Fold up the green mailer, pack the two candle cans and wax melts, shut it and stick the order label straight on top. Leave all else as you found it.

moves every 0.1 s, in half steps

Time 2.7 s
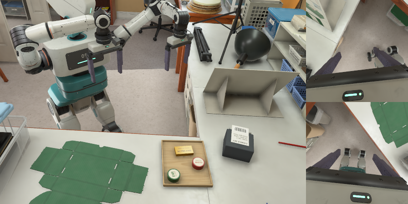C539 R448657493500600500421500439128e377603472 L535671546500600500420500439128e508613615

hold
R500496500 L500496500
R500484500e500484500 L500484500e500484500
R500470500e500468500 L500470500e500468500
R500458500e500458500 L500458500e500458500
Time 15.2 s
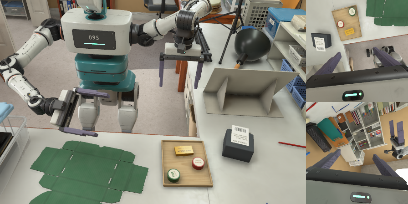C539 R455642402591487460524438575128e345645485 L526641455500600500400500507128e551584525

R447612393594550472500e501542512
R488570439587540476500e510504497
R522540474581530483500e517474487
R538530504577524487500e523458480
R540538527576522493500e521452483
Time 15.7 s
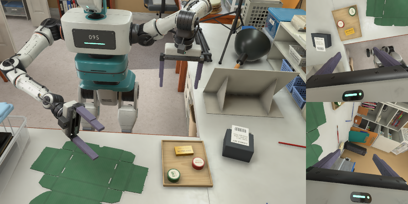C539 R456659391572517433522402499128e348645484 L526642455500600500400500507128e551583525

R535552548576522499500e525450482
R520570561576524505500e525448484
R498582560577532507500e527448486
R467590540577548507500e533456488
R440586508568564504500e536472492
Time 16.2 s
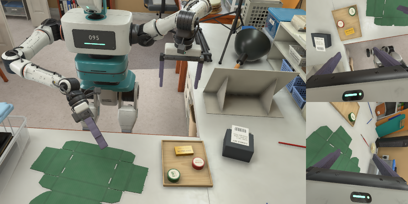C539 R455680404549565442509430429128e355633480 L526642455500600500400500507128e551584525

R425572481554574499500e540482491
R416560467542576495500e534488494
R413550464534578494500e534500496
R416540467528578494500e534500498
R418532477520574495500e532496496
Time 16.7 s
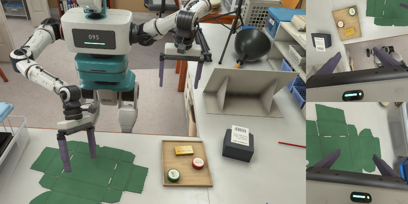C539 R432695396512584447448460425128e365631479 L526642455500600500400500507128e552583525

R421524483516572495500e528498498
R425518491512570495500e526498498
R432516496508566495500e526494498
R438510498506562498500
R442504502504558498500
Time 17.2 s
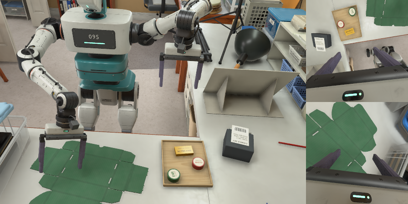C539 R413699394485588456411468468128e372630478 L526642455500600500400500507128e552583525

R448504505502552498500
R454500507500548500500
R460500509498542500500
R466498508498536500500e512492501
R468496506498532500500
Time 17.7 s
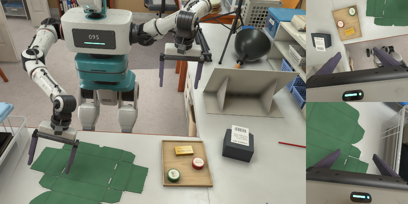C539 R402699396469588465405469507128e376630478 L526642455500600500400500507128e552583525

R476494506498526500500
R484498507498520500500
R488498505498514502500
R492498503500510502500
R496500500500504500500
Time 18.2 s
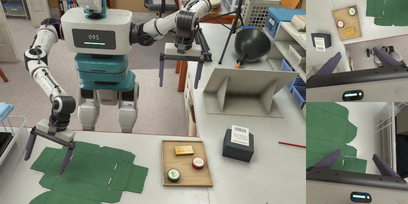C539 R398698397463588469408469522128e379630479 L526642455500600500400500507128e552583525

hold
R500500500
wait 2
L502500500
L506498500
L512496499498498500500
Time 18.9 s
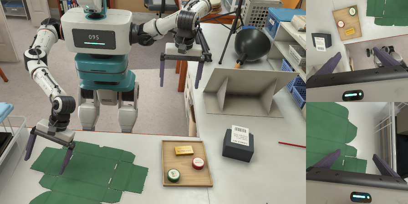C539 R398698397463588469407469522128e378630479 L527641455500600500400500507128e552583525

L520494501494496500500
L530492500494494502500
L536492502494494502500e512508523
L542492501492494505500e514510529
L546492503490492505500e520518531
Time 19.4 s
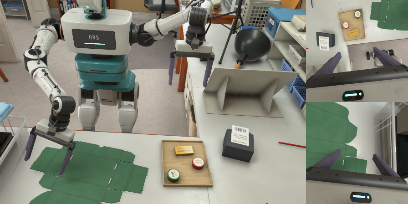C539 R398698397464588469407469522128e378630479 L536639455497600493400497501128e555586531

L552496505490492507500e522524533
L556498504488492507500e524528533
L556502504488490507500e524534533
L557506506489490509500e524538531
L557512506489492511500e524544529
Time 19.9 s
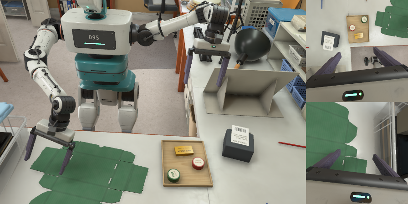C539 R398698397464588469407469522128e378630479 L552640456490598481401488493128e562595540

L552520505489494511500e524550525
L546526501491496511500e521554519
L540532495491498513500e519558511
L531538490491500513500e516562505
L519542483489502513500
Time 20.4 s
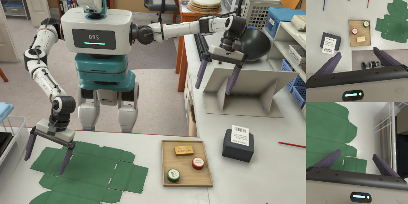C539 R398698397464588469407469522128e378630479 L563648455478593471403475493128e568611544

L508542473489506511500e509562489
L496542466491510511500e506562474
L483540459491512509500
L471536450490514507500e497556458
Re498498500 L460528442490518505500e490552445
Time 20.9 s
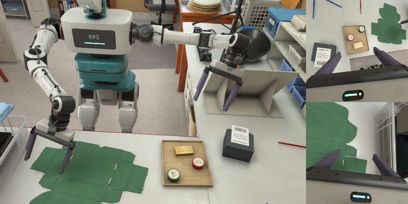C539 R398698397463588468407469522128e378630479 L559659444466587466406466507128e569628537

L450518433488520503500e488538439
L441508430488522499500e482528433
L431498426488526495500e475520429
L406490416481536489500e469508418
L378484404473548484500e458506411
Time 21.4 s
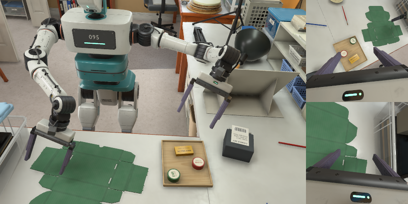C539 R398698397463588469407469522128e378630479 L538659423460585465411474538128e563635517

L360488407473556478500e450494409
L365500425476558473500e446482413
L380506444482558471500e445478427
L395506455484554469500e448468439
L405502460482550469500e450462445
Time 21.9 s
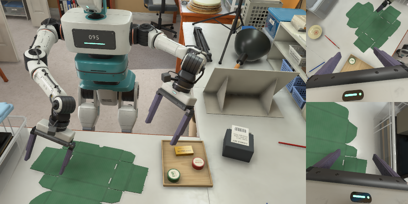C539 R398698397463588469407469522128e378630479 L504659405465589470442505582128e548630494

L416496465482548467500e447458453
L428490469484546465500e445456457
L438484472484542467500e452454469
L448482475484536467500e456454477
L459480479486532469500e454458477
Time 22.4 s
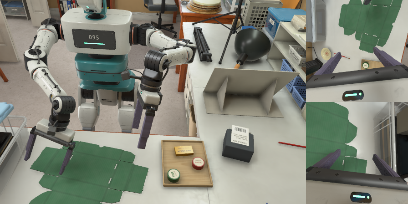C539 R398698397463588469407469522128e378630479 L486656397482593467485530594128e533618483

L467480478486530471500e461460484
L473480482488526473500e465460490
L479478485490522475500e467468492
L483478487491518479500e471476492
L487484489493514482500e478478497
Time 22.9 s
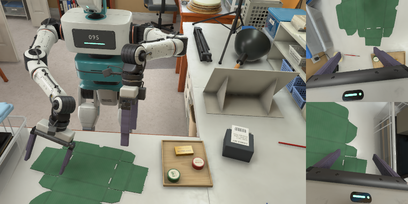C539 R398698397463588469407469522128e378630479 L480650393496592461514539591128e523608480

L493486490493510486500e484482497
L496490494495506490500e490484501
L498496498498504494500e496494500
L498498498
hold
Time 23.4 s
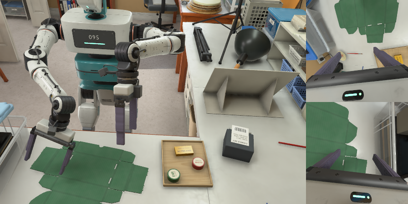C539 R398698397463588469407469522128e378630479 L479648391500591458521541589128e521605479

hold
R498502500500500500460 L500506500500500500460
R488512503500500500460 L499540492500500500460
R478524503500500500460 L501578484500500500460
R474530504500500500460 L499596480500500500460
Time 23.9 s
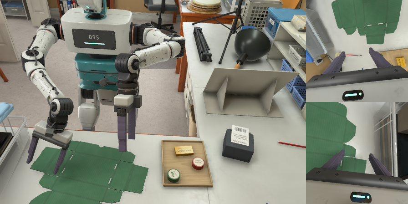C539 R395701398463588469407469522086e375631479 L479660389500591458521541589083e521610478

R474528506500500500460 L499594480500500502460e499540490
R472526506500500500460 L499592480500500502460e495534492
R472528506500500500460 L499594480500500500460
R474530506500500500463 L499596480500500500465
R476530506e480506501 L501594480
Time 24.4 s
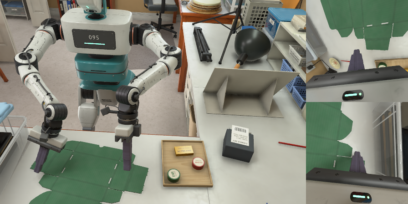C539 R387709399463587468407469522000e368635479 L479686384500591459521540589000e519621475

R484534505 L501592480
R496536504 L499592482498500500500
R500524502 L501594482
L499590482
L499572490
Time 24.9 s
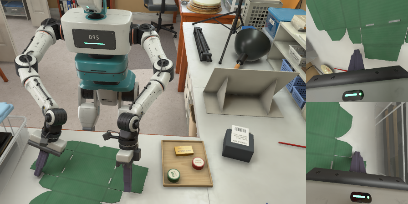C539 R386715400463587468407469522000e367637479 L479711379500591459521540589000e512635473

R500502500 L500550498
R500512500 L502534502
R500520500 L502526502
R500516502 L500516500
hold
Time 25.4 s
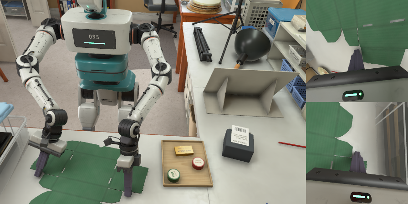C539 R386716400463587467407469522000e367638479 L479717379500591458521541589000e510640473

hold
R503512512 L503510510e512492501
R505510522 L506508524
R508510534504498500500 L509508540504498498500
R507510540504496500500 L509508550504496500500
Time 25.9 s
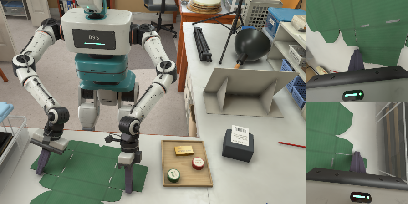C539 R387716404463587466407469521000e364638479 L480717384500590457520542589000e515637474

R505510540504496498500 L509508552502494500500
R503510540504496500500 L510510555
R503510544504494500500e470488504 L510510563504494498500
R505510548506494500500 L513510571506492500500
R505510550506494500500 L513512575506492500500
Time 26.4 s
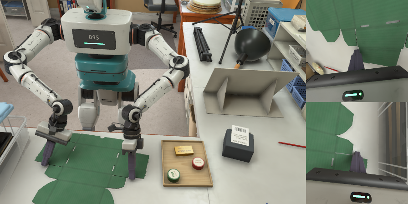C539 R389716414465587464406469516000e355635480 L482716399502590456514543589000e529635480

R505510552504492500500 L513512577506492498500e537490522
R505510554504492500500 L513512581508492497500e535488522
R504510556504494500500 L513512583506492500500e536494524
R505510554506494500500 L513512583504492500500
R505510554504492500500 L511512581504492498500
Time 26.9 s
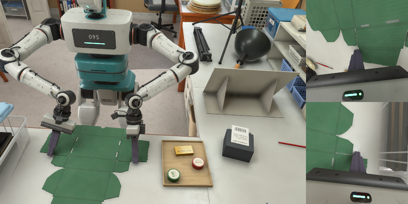C539 R391716427468587462405469509000e348633482 L485717419505590457508543590000e540632487

R505510552504494500500 L511512575506492498500
R505510552506494500500 L511512571506494500500
R505510552 L510512563
R503510550 L510512555
R503510544 L509512546
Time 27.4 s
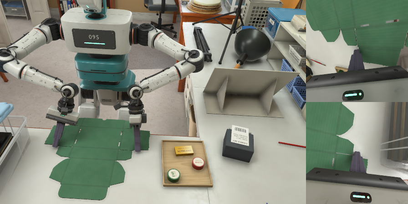C539 R392716439470587461405469505000e344633484 L486717435506590457505543590000e547633493

R502510538 L506512538
R502508524 L506512526
hold
R498508506 L503510508
hold
hold
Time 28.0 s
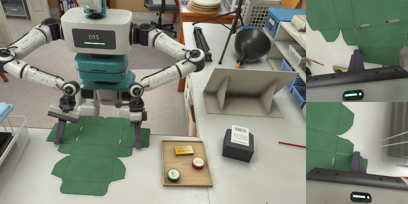C539 R393716443470587462405469505000e343634484 L487717438507590458505542591000e548633495

R496498500516506501500e508488495 L502500502518500497500e483486483
R494486494530510500500 L502490498532500496500
R495474488534512498500 L499478492536500496500
R499470490532510496540 L493472492534500498510
R518482493523506488540 L476480504527502510508
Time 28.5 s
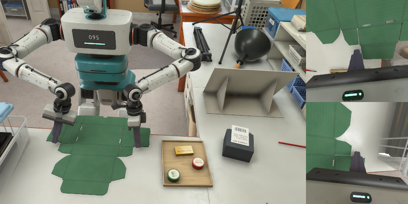C539 R392711441470595488405470505000e347631483 L486712437508598484505516599000e542629489

R536496492513504481540 L457488517518502523513
R544502491507502478540 L447492523512502529500
R544500491506500476540 L444494526510502531514e511506509
R542500491506500476540 L442494526510502533500
R542502491507502478540 L442492526510502533507
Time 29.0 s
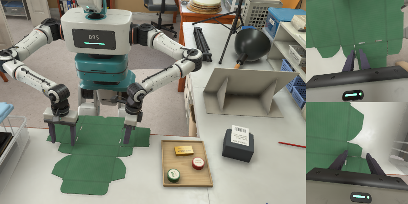C539 R404711439491600496401491505084e348634482 L471710444479598495505506600027e544630490

R544502491507502478540 L442492528510502533500
R542500493507500478535 L442492526508502532503
R524500496503500486500 L433500524508502526500
R508500497 L423512523505502516500
L415524522503500508500e462512468
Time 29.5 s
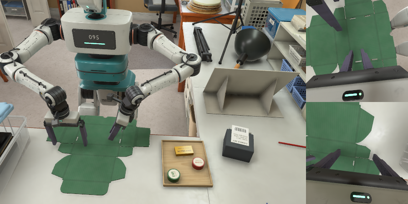C539 R411711437503600500400503506128e349637482 L452711450458591502506500600030e543636490

R500502500e498492500 L417528517
R502512500 L449526511
R506524500 L482524505
R506530502 L500524500
R504528500 L502520500
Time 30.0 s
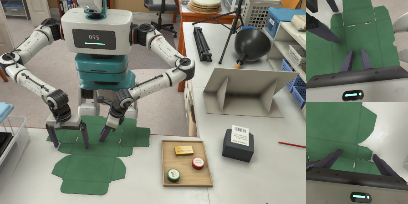C539 R412716437503600500400503506128e350638482 L443716452458591502505500600030e536639485

R502520498 L502520500
hold
hold
R508502497
R514502499
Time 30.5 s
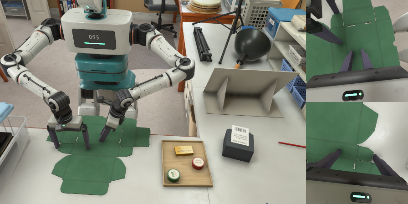C539 R413718437502600500400503506128e351639482 L443716452457590502505500600030e536639485

R512502499
R510500499
R510496499500500500500
R510492499500500506500
R512488499501500508500
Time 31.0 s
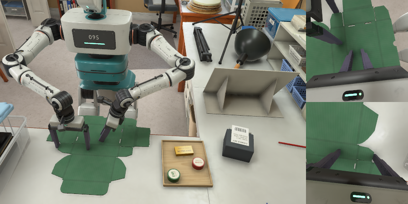C539 R413717437498600500400498506128e354638481 L443716452458591502505500600030e536639485

R514486499501500508500
R514488499500500506500
R516488499500500506500
hold
R510498499
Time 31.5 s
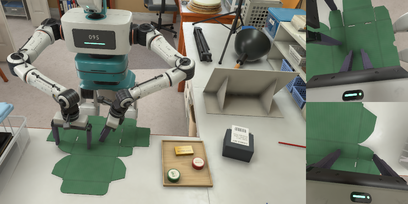C539 R414714437490599500401490506128e360636480 L443716452458591502505500600030e536639485

R500500500501500488500
R490502501501500478500
R488516501499500480500
R494528498499500488500
R508522499
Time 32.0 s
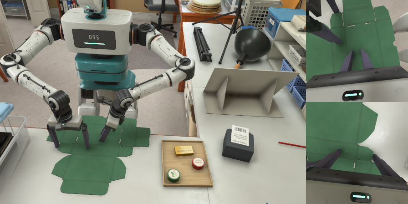C539 R412717438503600500400503506128e351639482 L443716452457590502505500600030e536639485

R512506497500500498500
R512490497
R514478497
R518468497500500494500
R524460498499500488494e494482498
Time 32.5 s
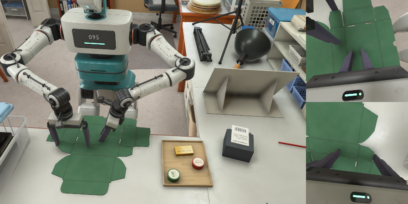C539 R414712437504600500400504506128e351638482 L443716452458591502505500600030e536639485

R532458498499500484500e490482501
R536462498499498480484e486490503
R542468497499498478500
R544478497501500478488
R542488495501500482500 L502520500
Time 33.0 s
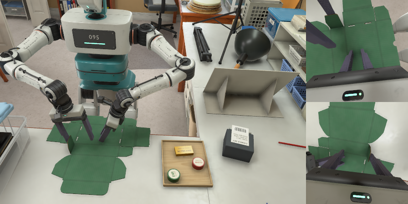C539 R424703437520598499402520506100e349635482 L443716452457590502505500600030e536639485

R540504495499500484490
R538518496499500486500
R532528498499500490490
R522536497499500492500
R514538497500500494496
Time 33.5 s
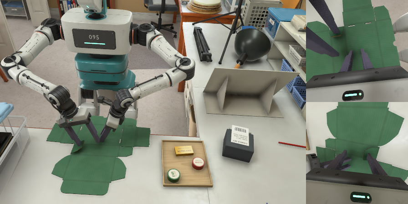C539 R432709436530595498405530505076e351641482 L443716452457590502505500600030e536639485

R506532498
R502526498
R500516498
hold
hold
R468472500502500504494
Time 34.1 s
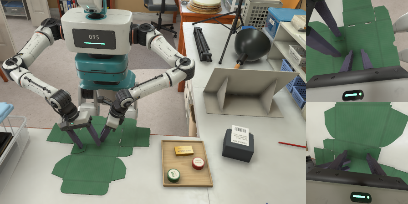C539 R433713436531595498405531505076e352644483 L443716452457590502505500600030e536639485

R440436504503500508500e456458507
R431418516500500506500e441444512
R436426528500498506500e441456518
R450454533497488508500e455474517
R468480534492478507511e467484514
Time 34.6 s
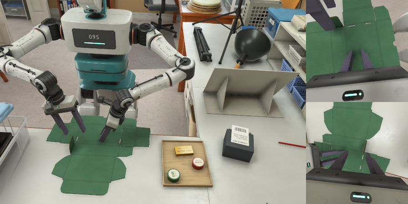C539 R417695442525597497403525501070e338633486 L443716452457590502505500600030e536639485

R480500533490470507500
R484506533490468505517
R484508533490466505500
R486510533488466505523
R486510533488466505500
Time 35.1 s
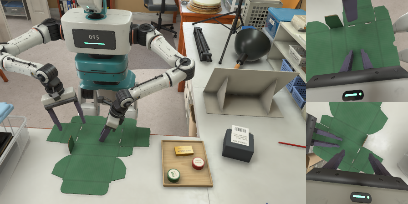C539 R412696452521597493406518470094e331633490 L443716452457590502505500600030e536639485

R486510533488466505506
R486510533488466505500
R486510533488466505506
R486508533488466505500
R488508531488466505505
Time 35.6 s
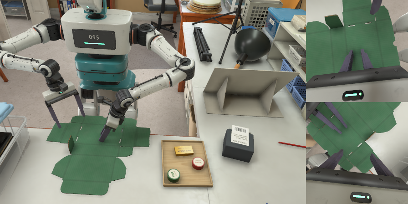C539 R408698461520597487421509439106e324633495 L443716452457590502505500600030e536639485

R496510530488466507500e489496509
R504512530489468509504e498492500
R518512525489468509500
R527514522491468511503
R531514522491468513500
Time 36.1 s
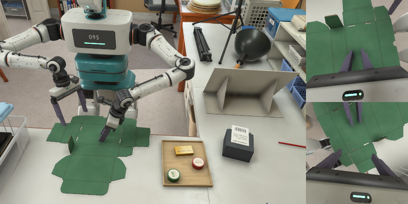C539 R411701469517597482444495417118e325633494 L443716452457590502505500600030e536639485

R531514522489466511503
R531514522489466511500
R531514522489468511504
R533512522489468511500
R533514522489468511503
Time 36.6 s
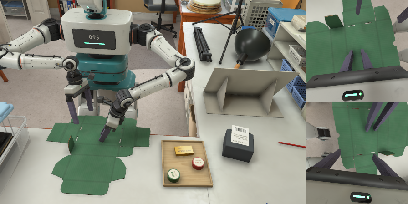C539 R420705476513596476474480406125e336633487 L443716452457590502505500600030e536639485

R531516520489468511500
R531522516491472511500
R536552500490482507500
R535576484492494503500e543540489
R521554485496500498500e524526496
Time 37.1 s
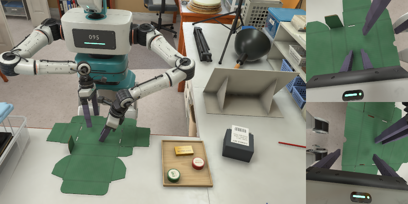C539 R429716478511595469495470405128e350638482 L443716452457590502505500600030e536639485

R506520494
hold
hold
hold
hold
R500500496
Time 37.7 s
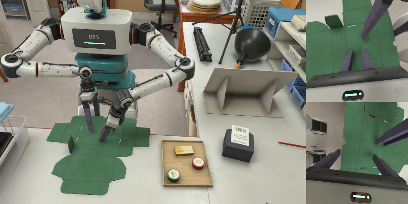C539 R430718477512594469495469405128e350639482 L443716452457590502505500600030e536639485

R500500494
hold
hold
hold
R499502490
R499500480
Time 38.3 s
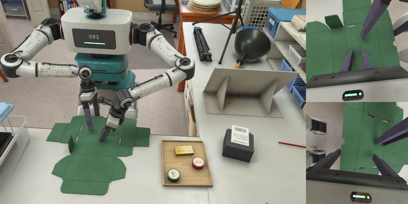C539 R430718476512594469495469405128e350639482 L443716452457590502505500600030e536639485

R499486482504500500500
R499470486508500499500
R499464480510500499500
R498464472512500499500
R500466464514502497500
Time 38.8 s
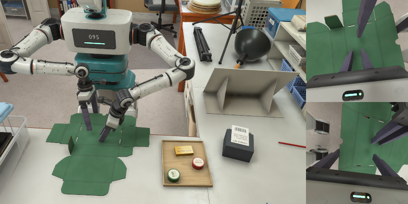C539 R429711472512597477496478403128e347634483 L443716452457590501505501600029e536639485

R499470458516502497500
R501476448516502497500
R498484440514502497500
R498494438510502497500
R498502444508502499500
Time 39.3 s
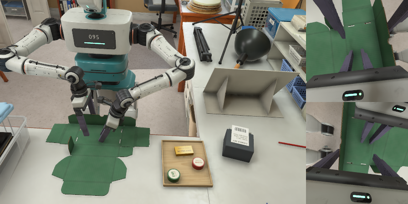C539 R429706460514599493496493400128e347633483 L443716452457590501505501600029e536639485

R497510454
R499516460 L502520504502502498500
R498520468498502498500
R498522474500502498500
R499518484
